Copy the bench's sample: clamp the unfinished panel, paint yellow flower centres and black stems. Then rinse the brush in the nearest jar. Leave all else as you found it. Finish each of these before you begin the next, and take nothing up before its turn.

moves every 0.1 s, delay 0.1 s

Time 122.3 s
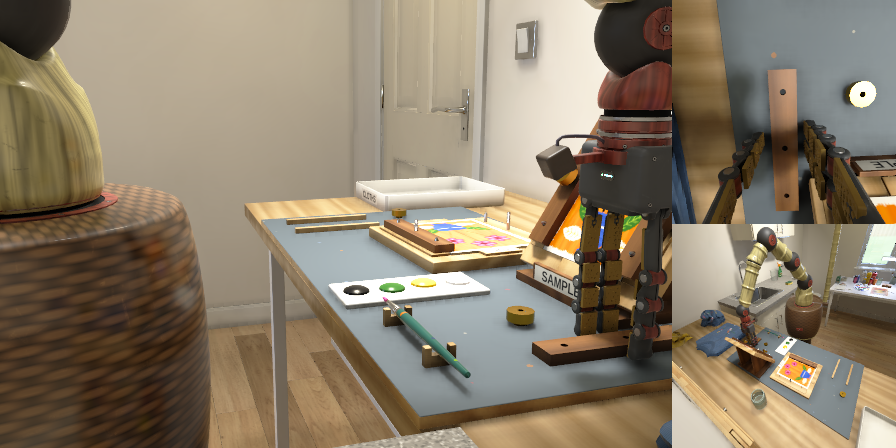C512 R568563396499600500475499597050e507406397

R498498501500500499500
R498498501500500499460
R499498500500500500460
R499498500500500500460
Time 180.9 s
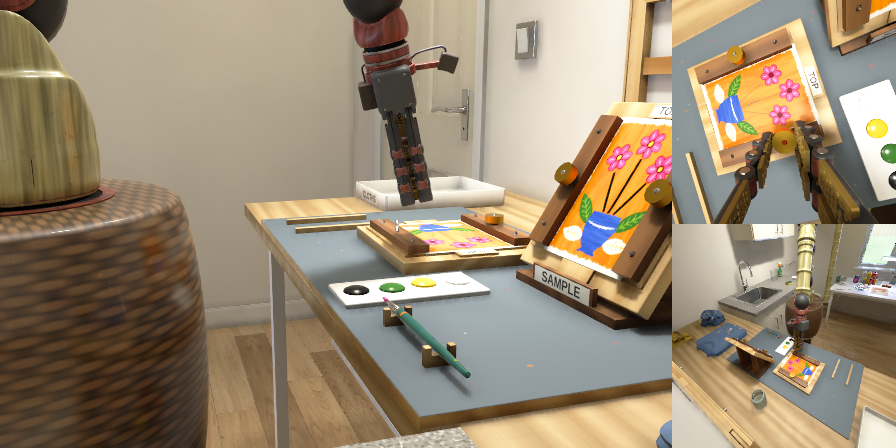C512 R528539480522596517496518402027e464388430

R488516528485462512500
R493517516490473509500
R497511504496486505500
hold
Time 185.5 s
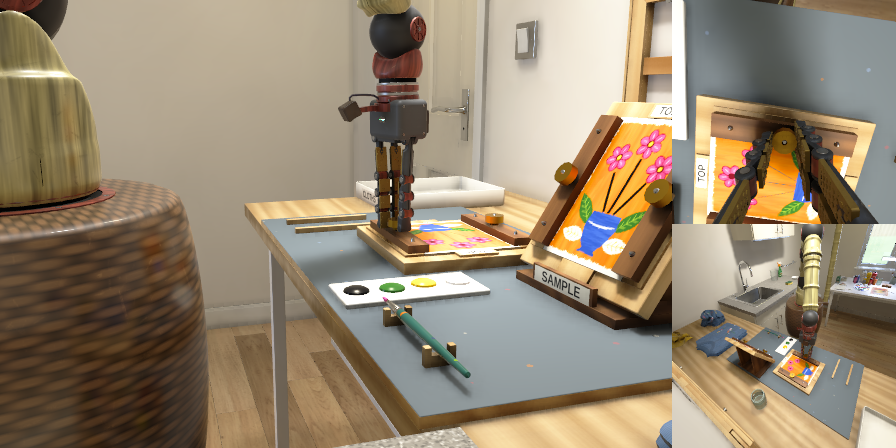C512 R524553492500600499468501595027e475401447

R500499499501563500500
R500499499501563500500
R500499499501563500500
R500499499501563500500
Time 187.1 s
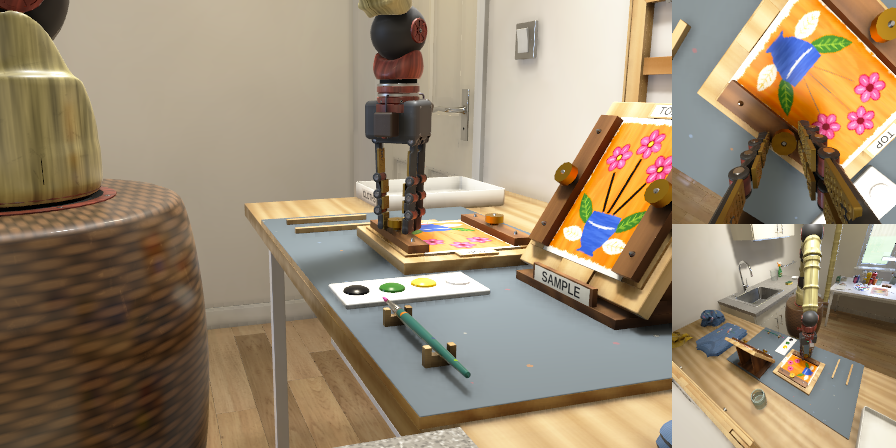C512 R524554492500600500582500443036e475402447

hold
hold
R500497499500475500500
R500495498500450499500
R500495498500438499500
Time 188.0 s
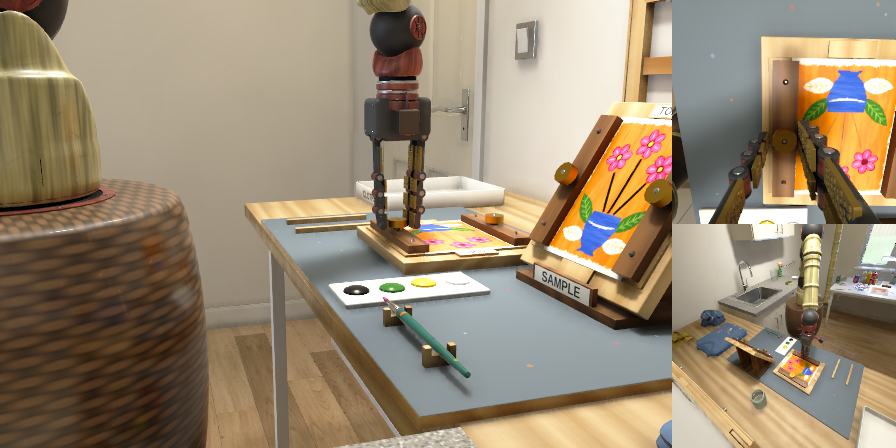C512 R523553492500600500596500529036e475401446

R500498499500436499500
R500498499500436499500
R500498499500437500500
R500498499500437500500
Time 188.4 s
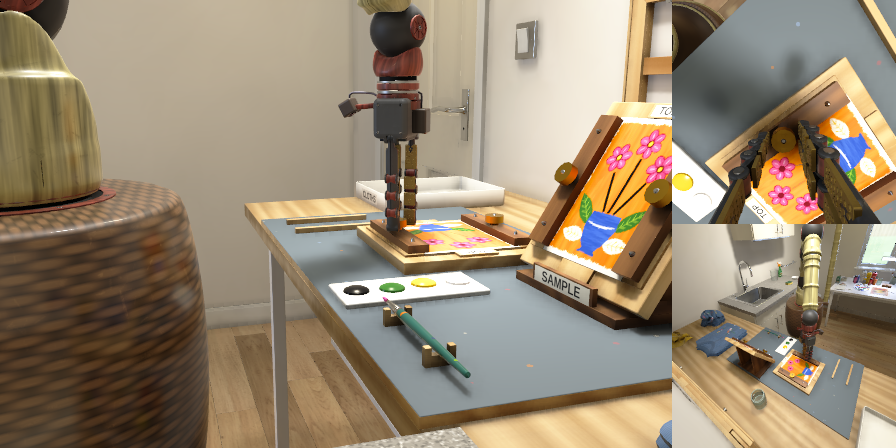C512 R524553492500600500526500596036e475401446

R500499499500437499500
R500499499500437499500
R499498499499437499500
R499498499499437499500
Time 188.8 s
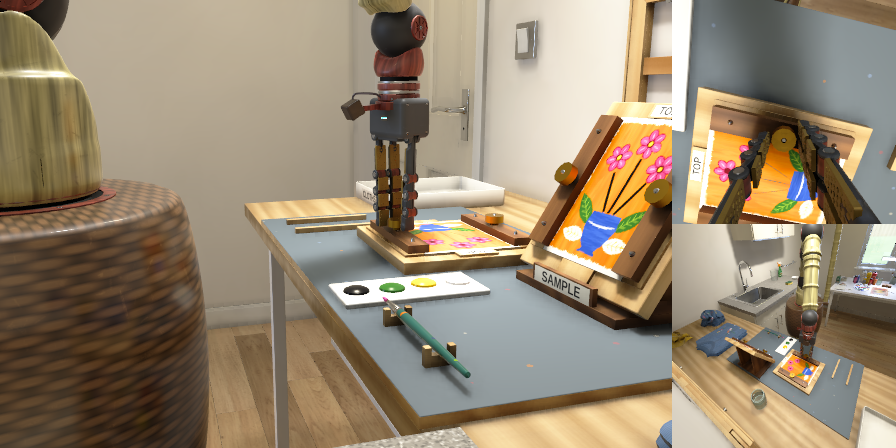C512 R524553492500600500442500581036e475401446

R499498499500436499500
R500499499500437500500
R500498499500437500500
R499498499500437500500
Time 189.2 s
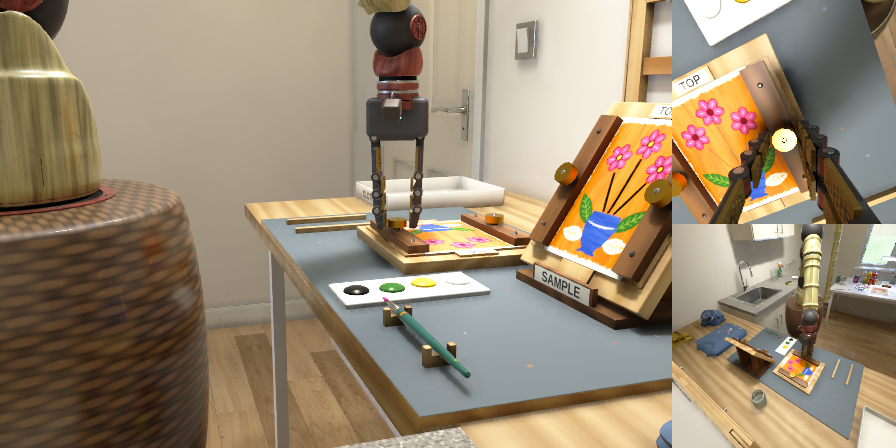C512 R524553493500600500400500505036e475401446

R499498499500437499500
R499499499500437499500
R499499499500436499500
R499498498500436499500
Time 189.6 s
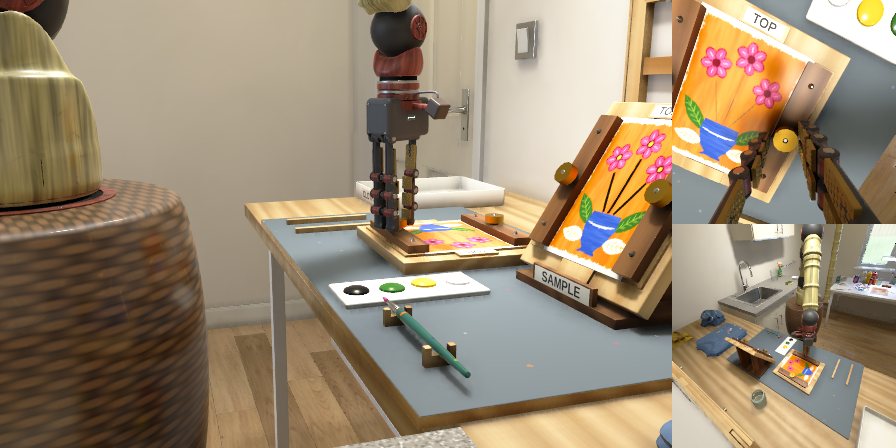C512 R524553493500600500426500433036e475402446

R499498498500437499500
R499498498500437499500
R499499498500441500464
R500498498500460500500
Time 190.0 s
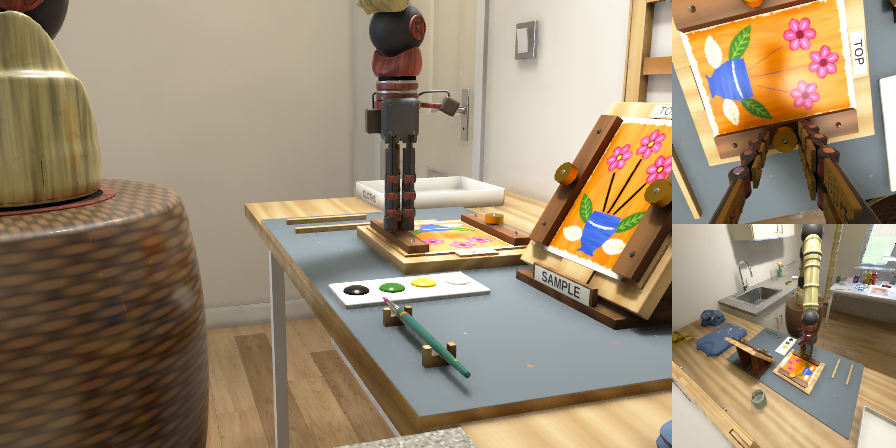C512 R523553493500600500517500401036e474401446

R500498498500481500500
R500498499
R499499499500499500500
hold
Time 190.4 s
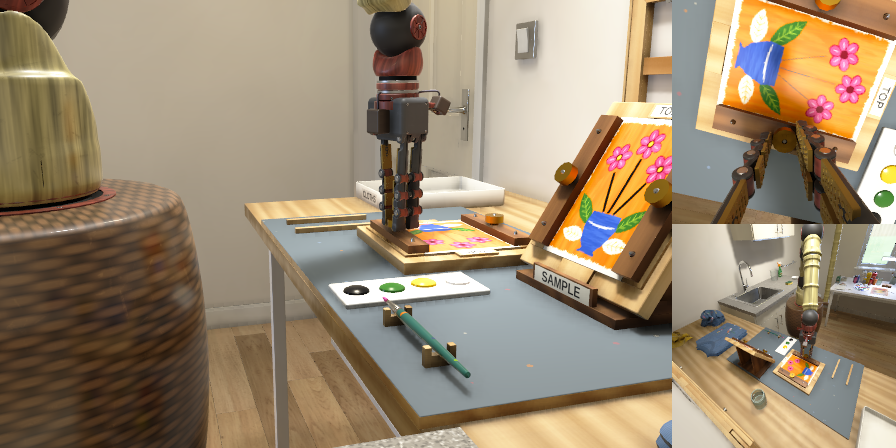C512 R523553492500600500552500415029e474401446

hold
hold
hold
R500498500500523500500
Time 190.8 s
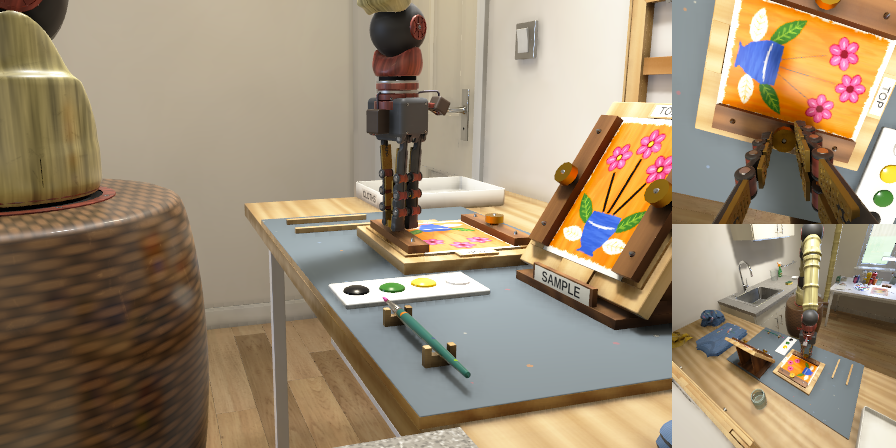C512 R523553492500600500552500415027e474402446

R500499500500546500500
R500499500501558500500
R500498500501560500500
R500498500501560501500
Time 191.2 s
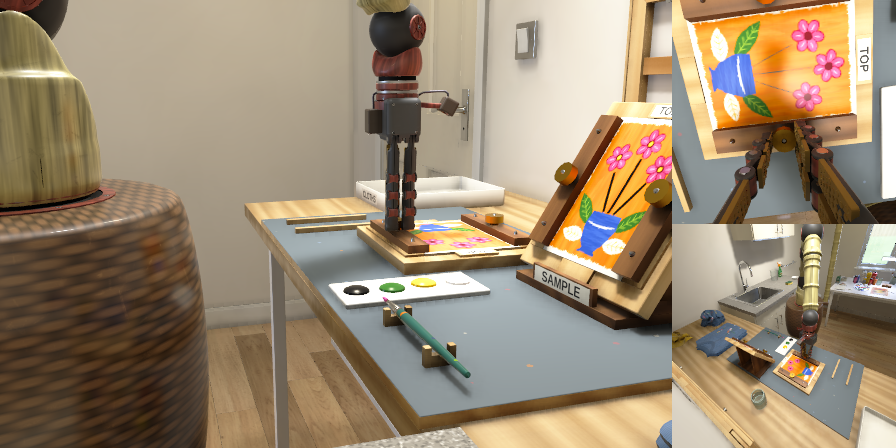C512 R523553492500600500505500400027e474402446

R500499499501559501500
R501499499501559500500
R501499499500560500500
R500499499501559501500
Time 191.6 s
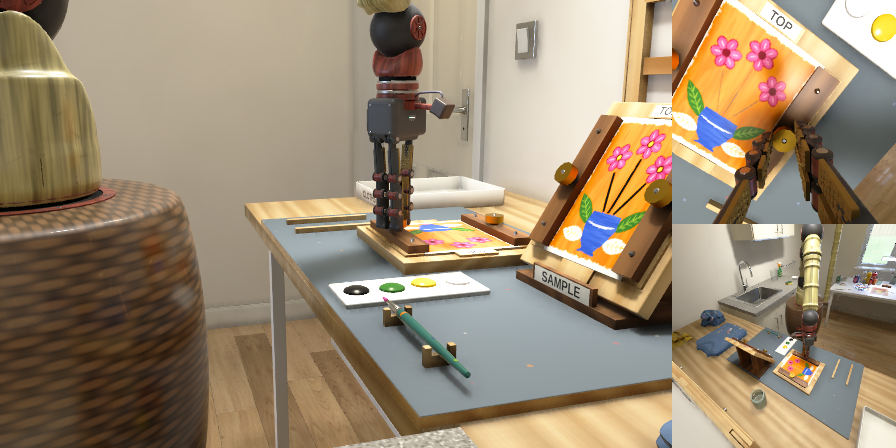C512 R523553492500600500429500430027e474402446

R500498499501559500500
R500498499501559500500
R500499499500559501500
R500499499501559501500
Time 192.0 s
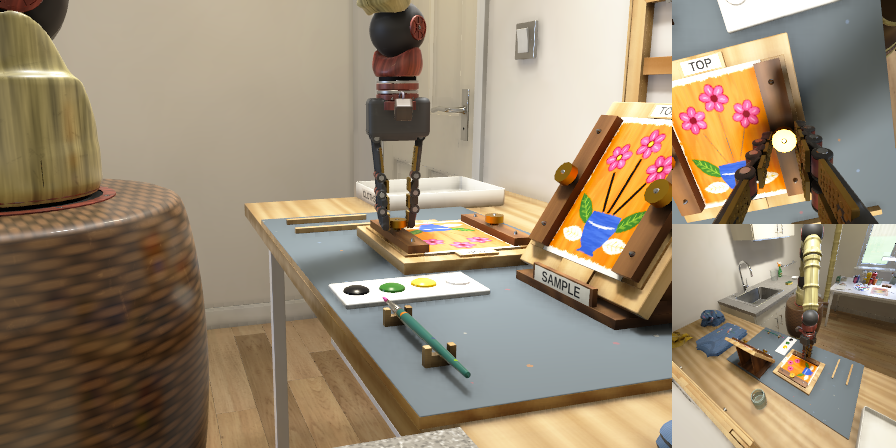C512 R524553492500600500400500506027e474402446

R500499498501559500500
R500498498501559500500
R499498498501559501500
R499498499501559501500
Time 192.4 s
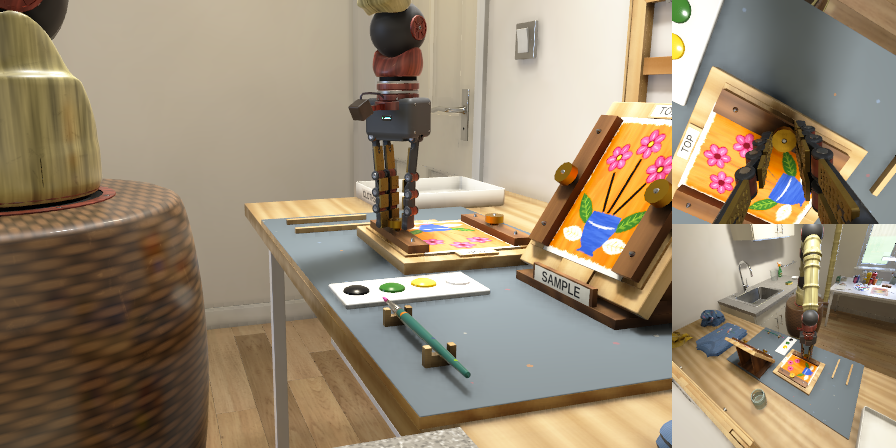C512 R524553492500600500437500578027e474402446

R499498499501559500500
R499498499501558500500
R499498499501558501500
R499498499501559501500
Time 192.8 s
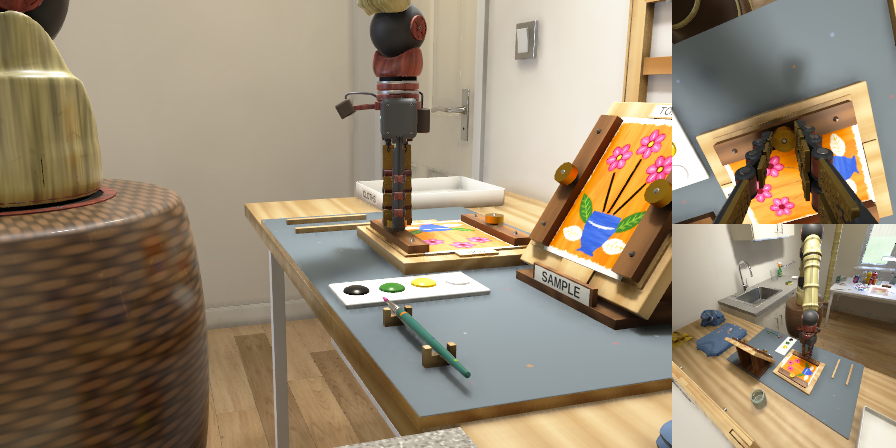C512 R524553492500600499515501599027e474402446

R499498499501559500500
R499498499501559500500
R499498500501559500500
R499498500501559500500
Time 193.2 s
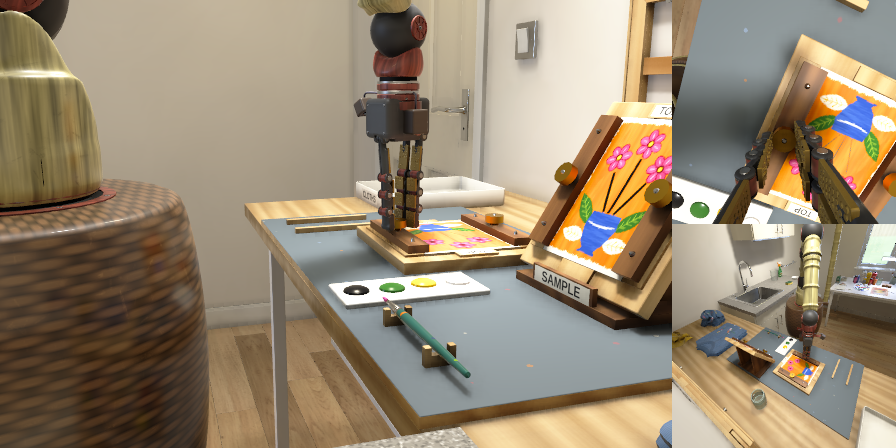C512 R524553492500600499583501555027e474402446

R499498500501559500500
R499498500501559500500
R500498500501555500510
R500498500501537500509
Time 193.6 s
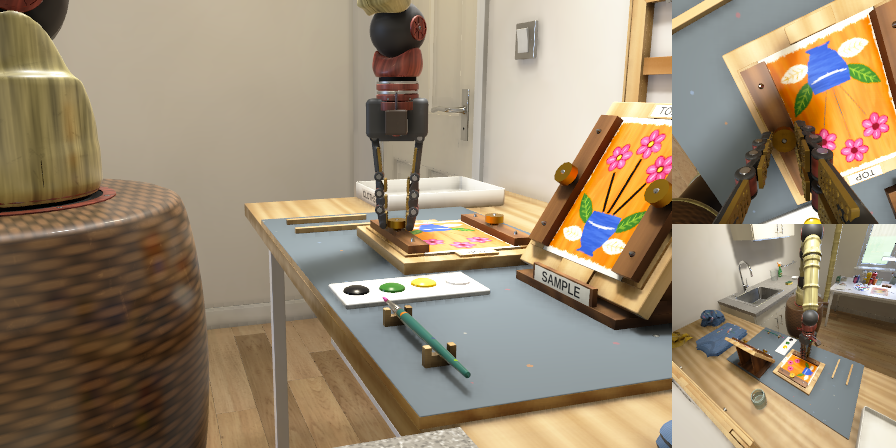C512 R523553492500600499599500485027e474402446

R500498500501518500500
hold
hold
hold
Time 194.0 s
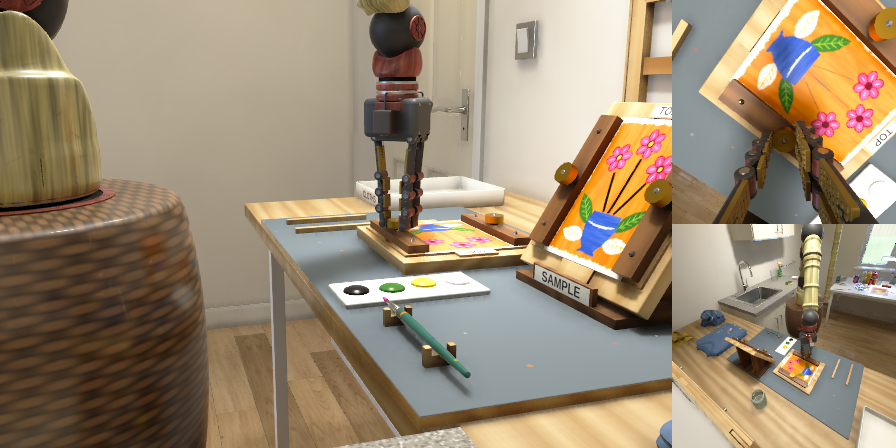C512 R523553492500600500582500443030e474402446

hold
hold
hold
R500499498500476500500
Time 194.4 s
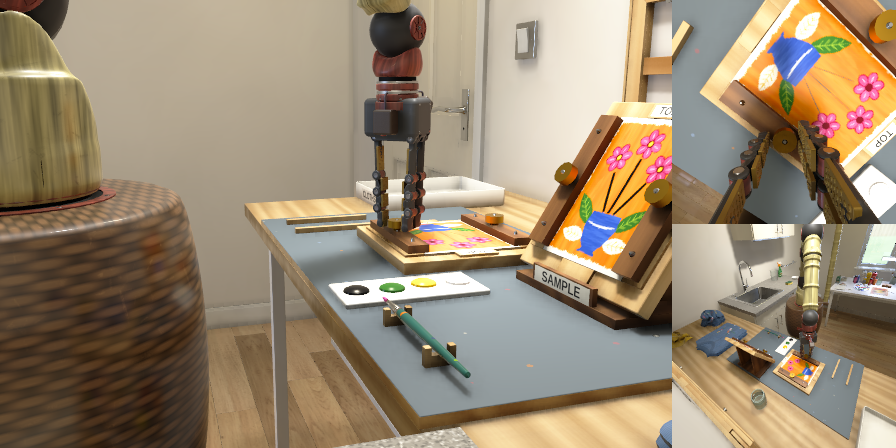C512 R523553492500600500583500444036e474402446

R500499498500451500500
R500499498500438499500
R499498499500436499500
R499498499500436499500
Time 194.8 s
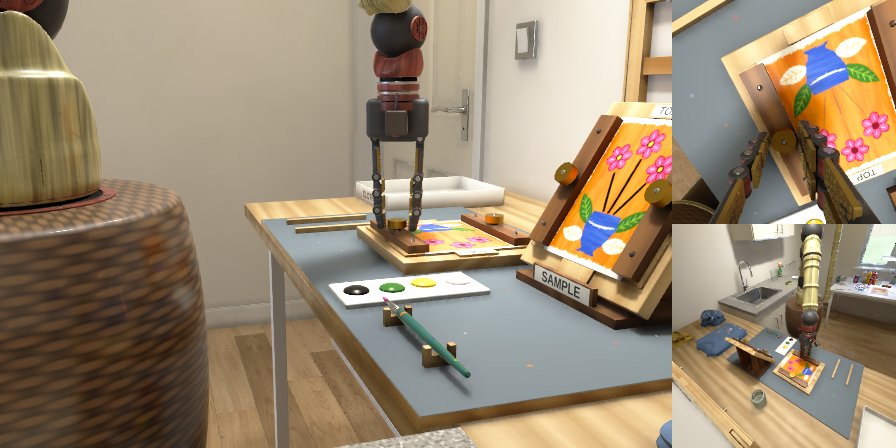C512 R524553492500600500600500495036e474402446

R500498499500437500500
R500498498500437500500
R500498498500437499500
R500499498500437499500
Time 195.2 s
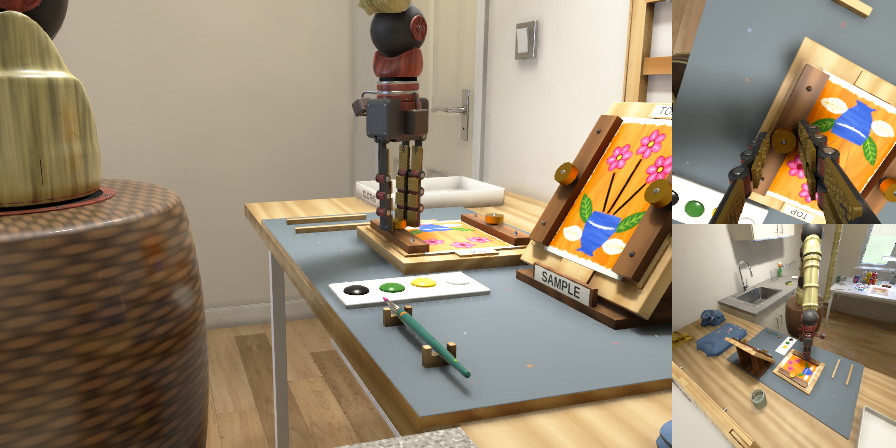C512 R523553492500600500566500575036e474402446

R500499499499437499500
R500498499499436499500
R500498499500436500500
R500498499500437500500
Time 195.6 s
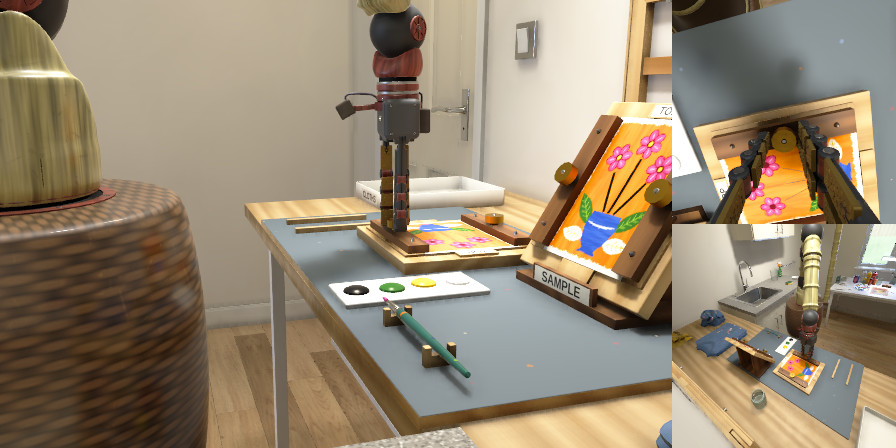C512 R524553492500600500483500598036e474402446

R500498499500437500500
R499499499500437499500
R499499499500437499500
R499498499500437499500
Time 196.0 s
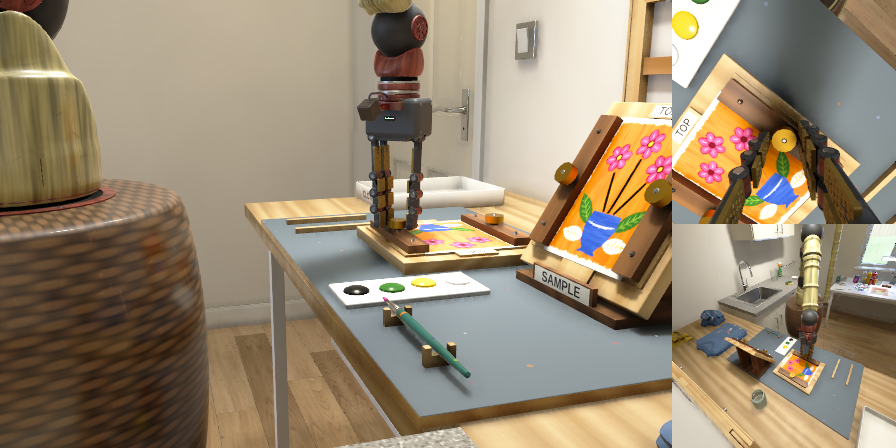C512 R524553492500600500412500548036e474402446

R500498499500437499500
R500498499500437499500
R500498499499436499500
R499498499499436499500
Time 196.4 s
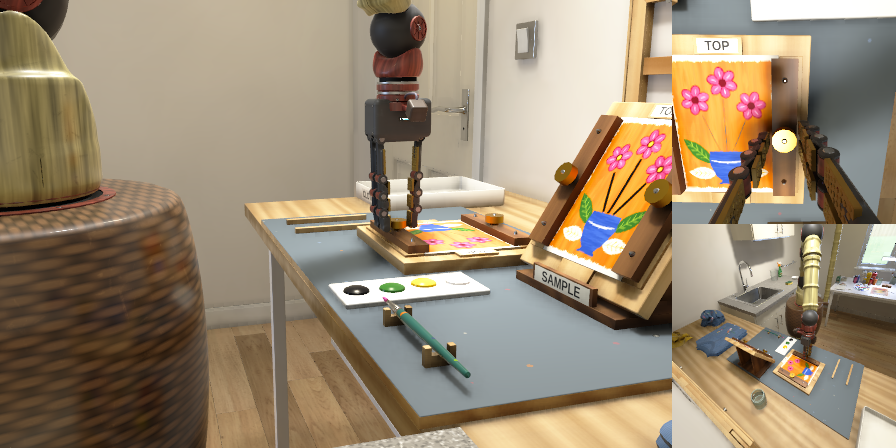C512 R524553492500600500408500462036e474402446

R499498499500437500500
R499498499500437500500
R500498499500437500500
R499499498500437499500
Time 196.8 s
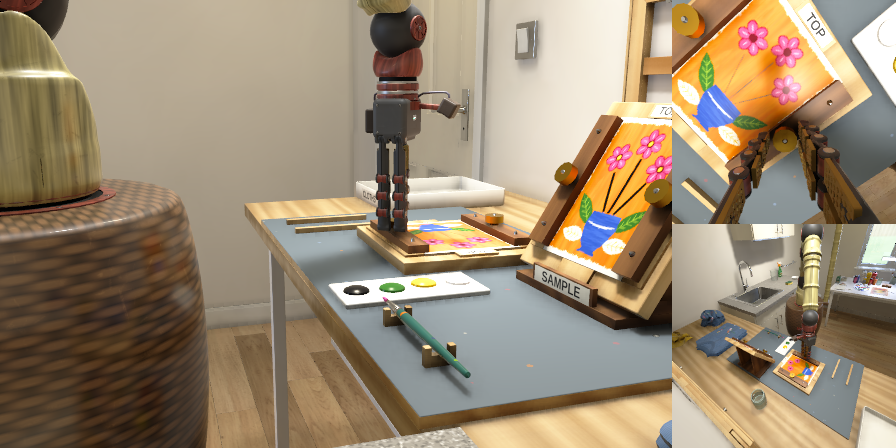C512 R523553493500600500462500408036e474402446

R499499498500441499464
R499498498500460500500
R500498499500481500500
hold
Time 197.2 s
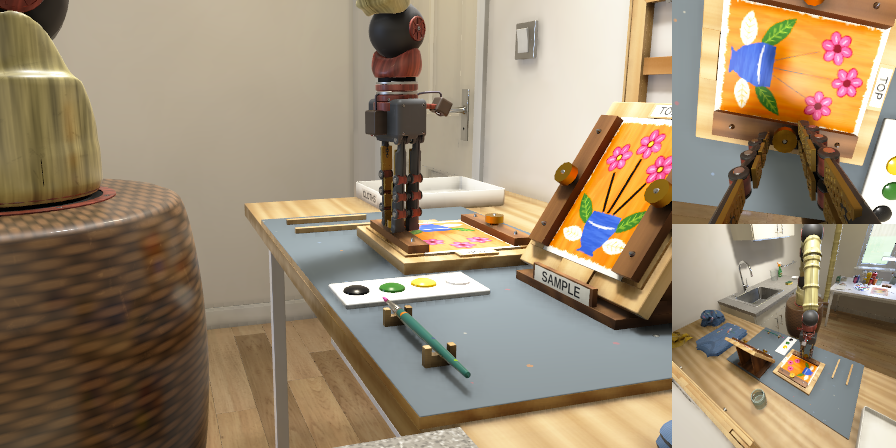C512 R523553492500600500548500412036e474402446

hold
R499498499500500500500
hold
hold
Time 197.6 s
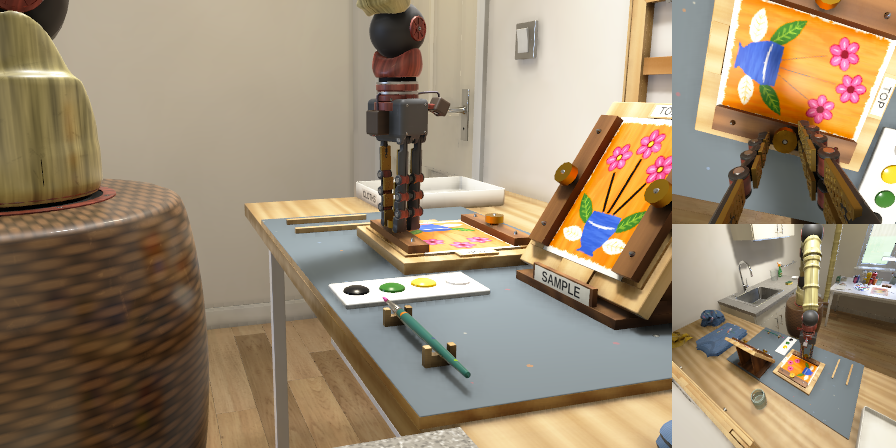C512 R523553493500600500552500415036e474402446

hold
hold
hold
R500498499501525500500
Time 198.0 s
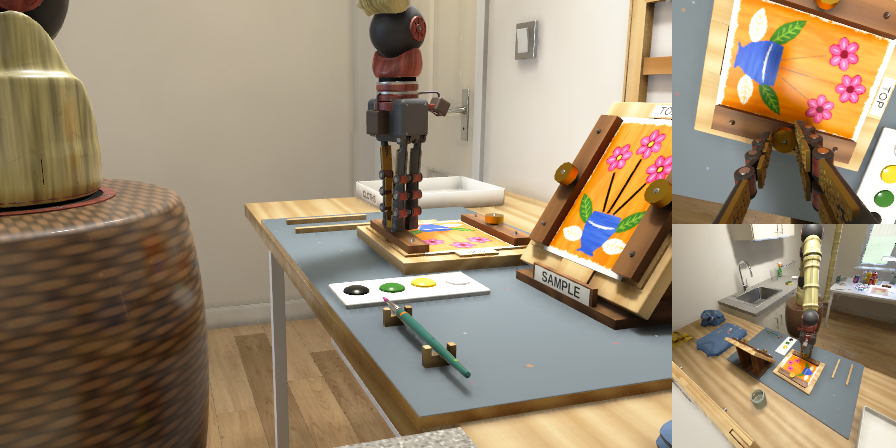C512 R523553492500600500552500414028e474402446

R500498499501549500500
R500498499501562501500
R500498499501563501500
R500498499501564501500
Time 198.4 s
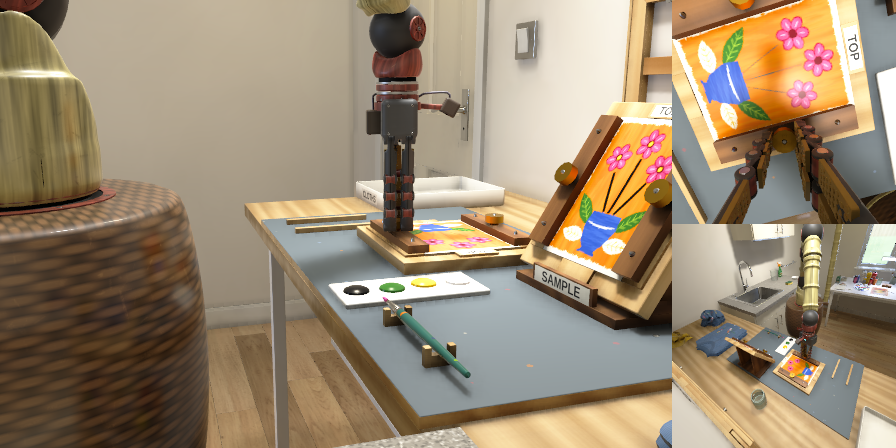C512 R523553492500600500500500400027e474402446

R500498499501563500500
R500498499501563500500
R500498499501563500500
R500498499501563500500
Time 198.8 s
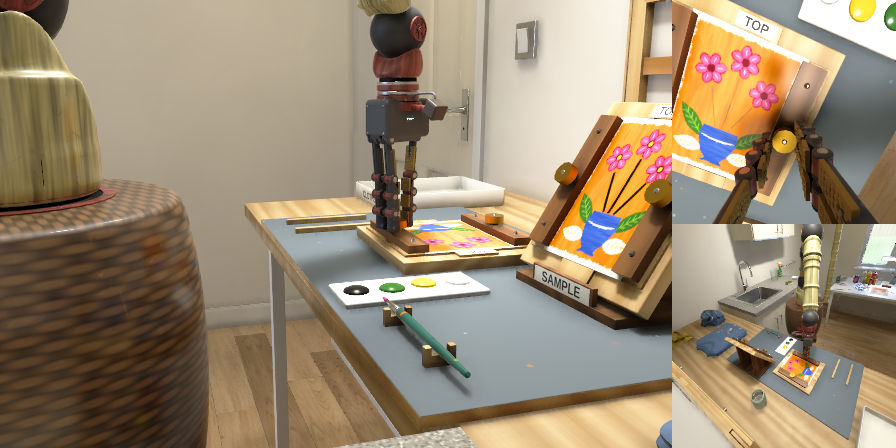C512 R524553492500600499415500447027e474402446

R500498499501563500500
R500498499501563500500
R500498499501563500500
R500498499501564500500
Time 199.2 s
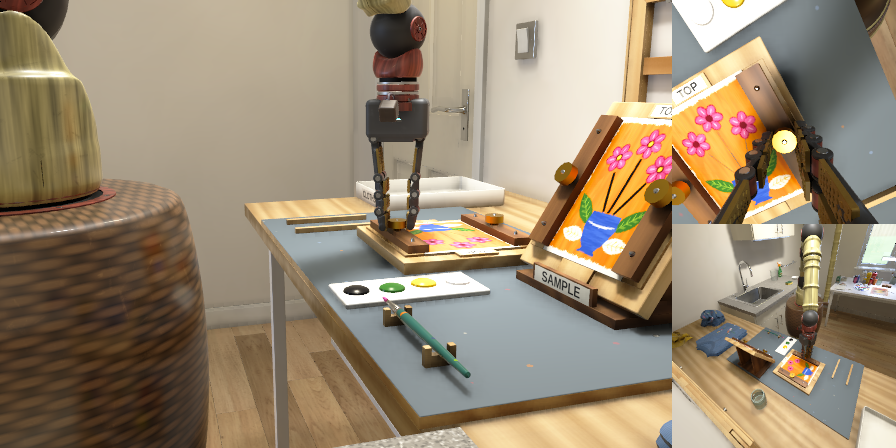C512 R524553492500600499402500522027e474402446

R500498499501564501500
R500498499501563501500
R500498499501563500500
R500498499501563500500
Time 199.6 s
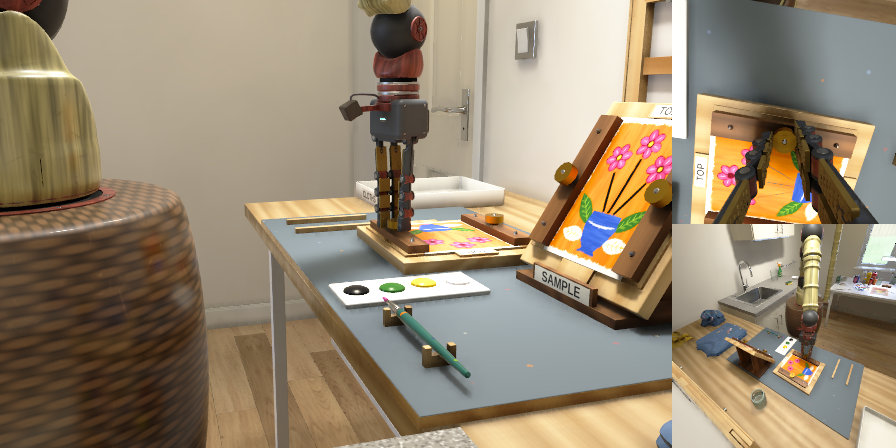C512 R524553492500600499466500594027e474403446

R500498499501563500500
R500498499501563500500
R500498499501563500500
R500498499501564500500
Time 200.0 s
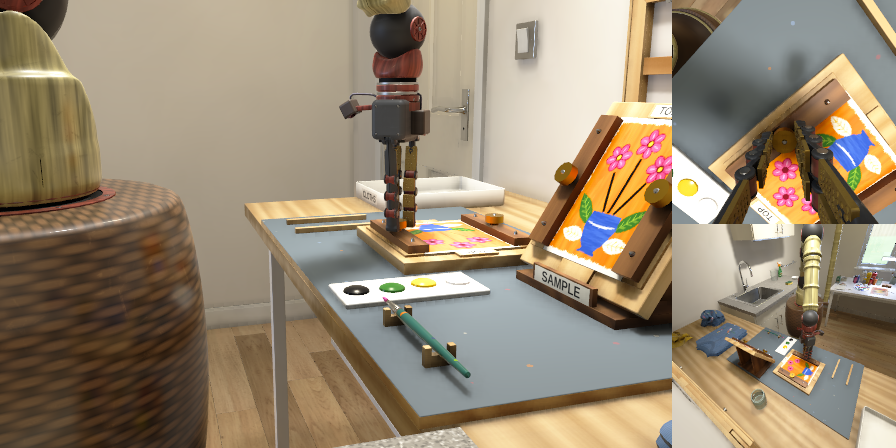C512 R523553492500600499552501585027e474403446

R500498499501564500500
R500498499501563500500
R500498499501563500500
R500498499501563500500
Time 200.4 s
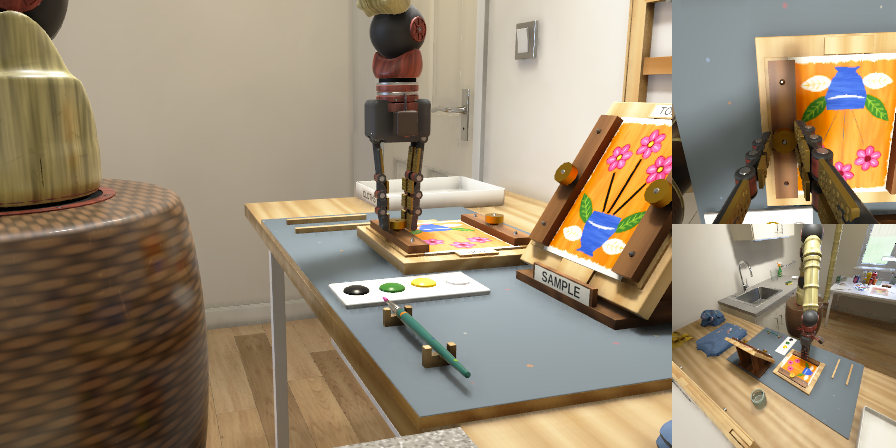C512 R523553492500600500599500512027e474403446

R499498499501559500510
R499498499501540500509
R499498499500519500500
R499498499500506500500
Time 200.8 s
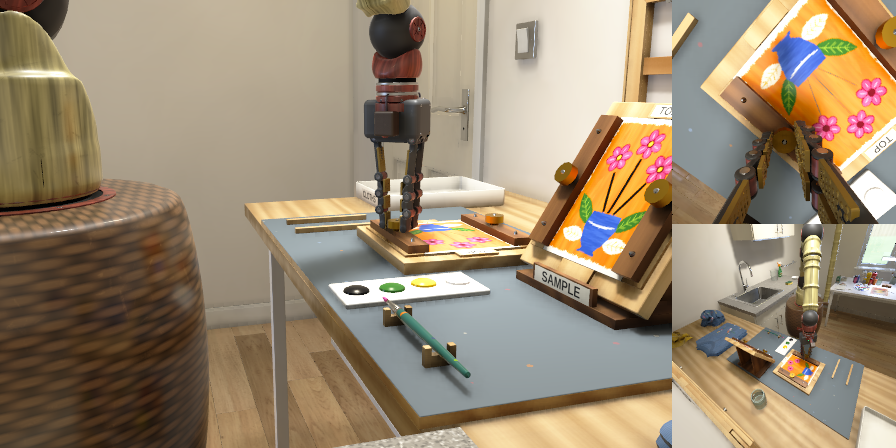C512 R523553492500600500586500449027e474402446

hold
R500498498
R500498498
hold
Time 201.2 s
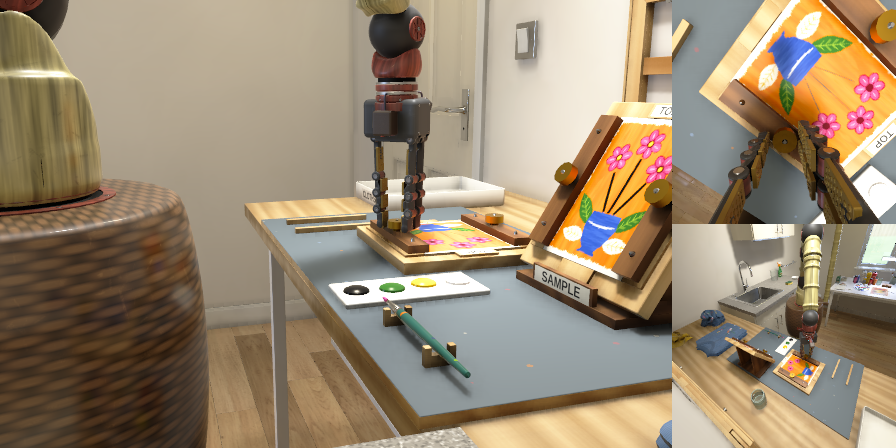C512 R523553492500600500583500444036e474402446

hold
R499499499500475500500
R499499498500450500500
R500498498500438500500
R500498498500437500500
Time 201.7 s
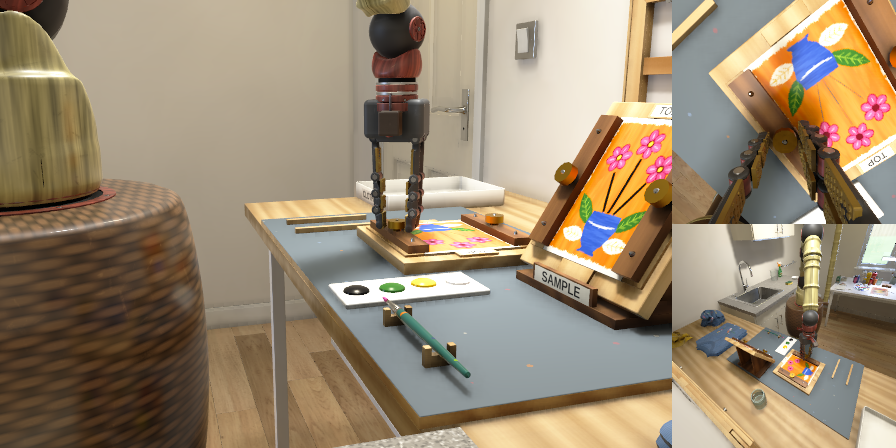C512 R523553492500600500593500464036e474402446

R500498499500437499500
R500498498500437499500
R500498498500437500500
R500499498500436500500
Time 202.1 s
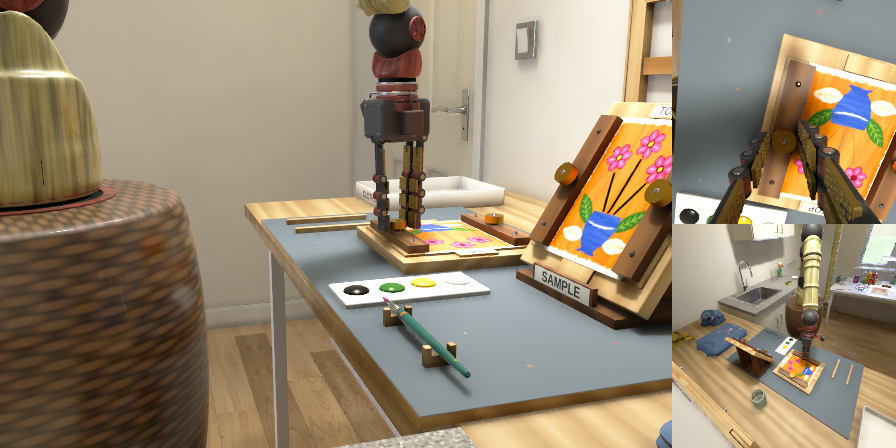C512 R523553492500600500581500559036e474402445

R500499499500436500500
R500498499500437499500
R500498499500437499500
R500498499500437499500
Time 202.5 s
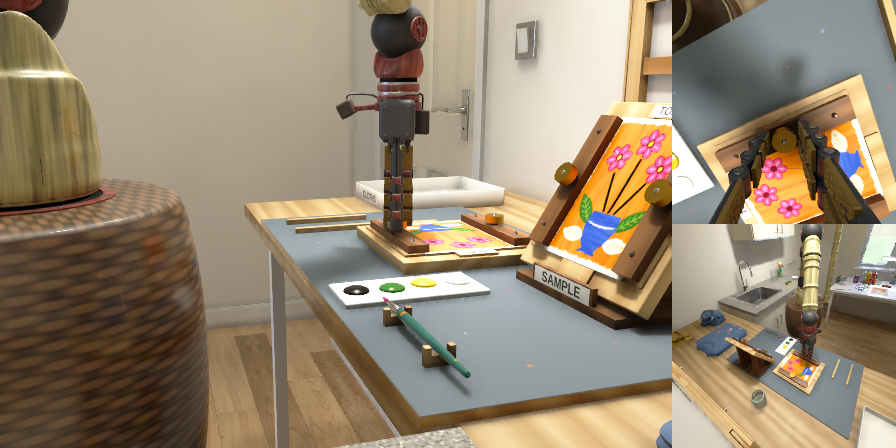C512 R524553492500600500504500600036e474402445

R500498499500437499500
R500498499500437499500
R500499499499436500500
R500499499499436500500
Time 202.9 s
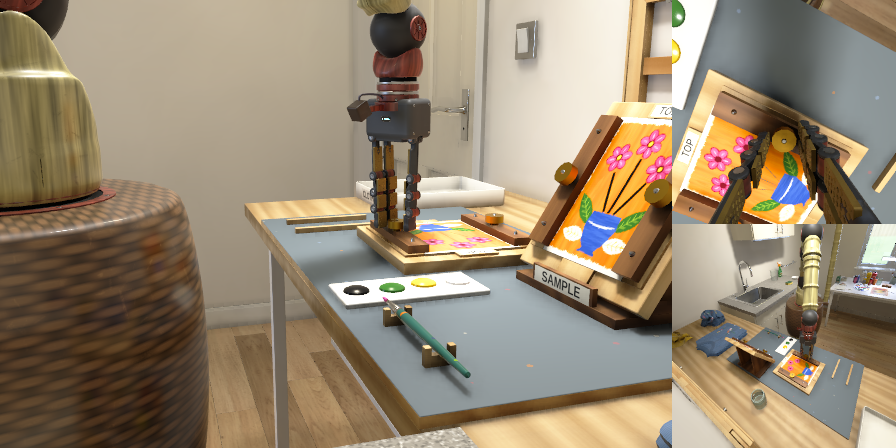C512 R524553492500600500425500566036e474402445

R500499499500437499500
R499498499500437499500
R499498499500437499500
R499498500500437500500
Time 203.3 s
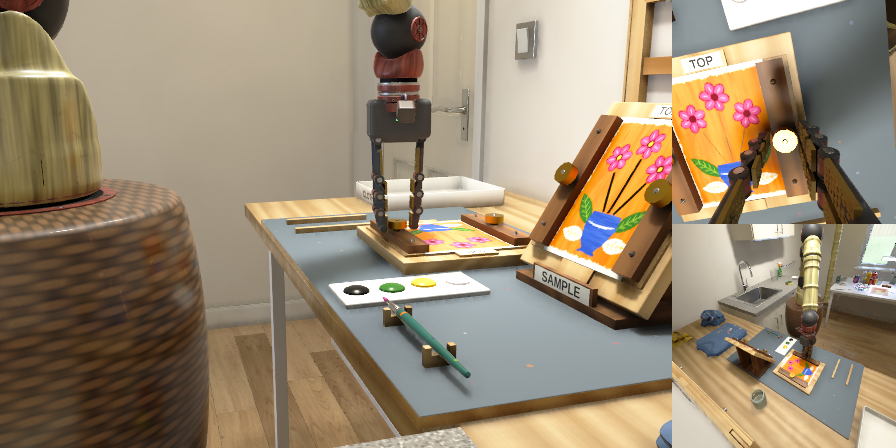C512 R524553492500600500400500493036e474403445

R499498499500437500500
R500498499500437499500
R499498498500437499500
R499499498500437499500
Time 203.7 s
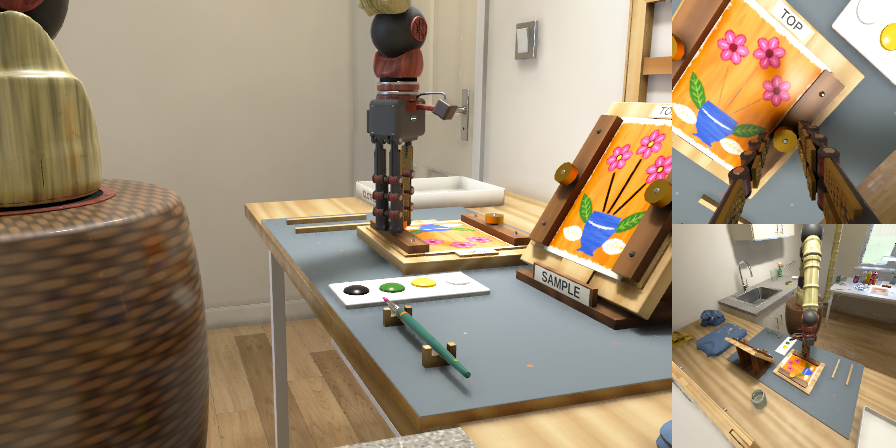C512 R524553493500600500453500412036e474403445

R499499498500437500500
R499498499500440500464
R500498499500459500500
R500498499500481499500
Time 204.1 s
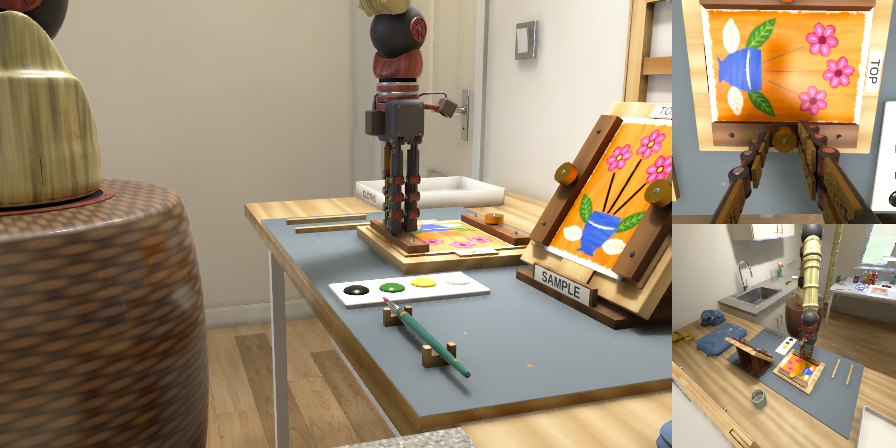C512 R523553492500600500538500407036e474403445

hold
R499498498500499500500
hold
hold
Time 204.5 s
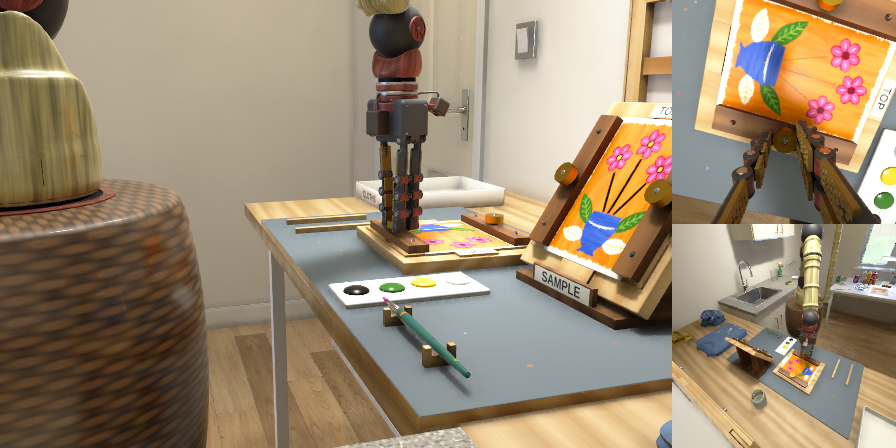C512 R523553493500600500553500415031e474403445

hold
hold
R500498499501523500500
R500498499501546500500
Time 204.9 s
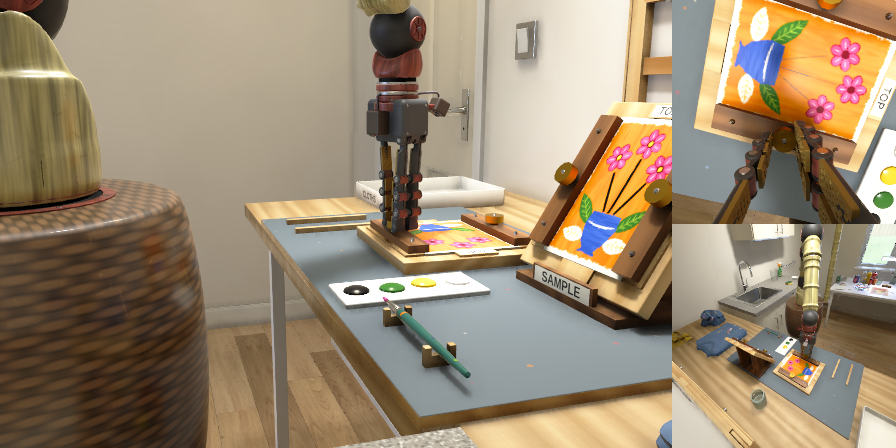C512 R523553492500600500553500415027e474403445

R500498499501558500500
R500498499501559501500
R500498499501559501500
R500498499501559501500
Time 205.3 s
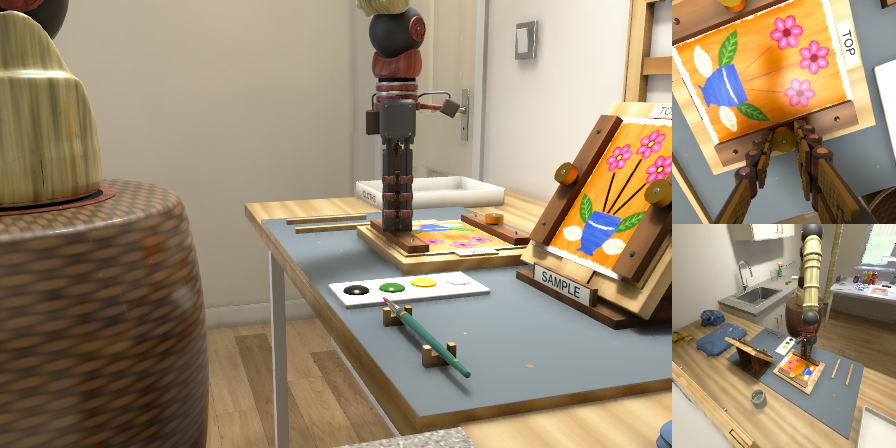C512 R523553492500600500484500401027e474403445

R500498499500559500500
R500498499500559500500
R500498499501559500500
R500498498501559500500
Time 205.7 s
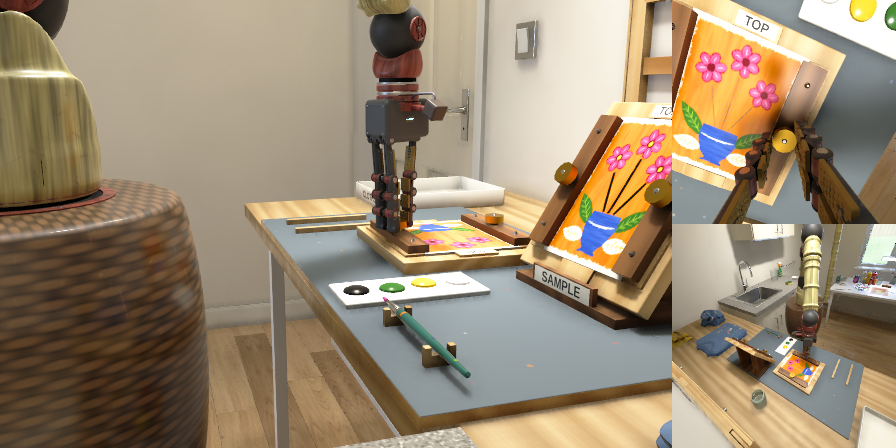C512 R524553492500600500416500446027e474403446

R500498498501559501500
R500498498501559501500
R500498498501559501500
R500498498501559501500
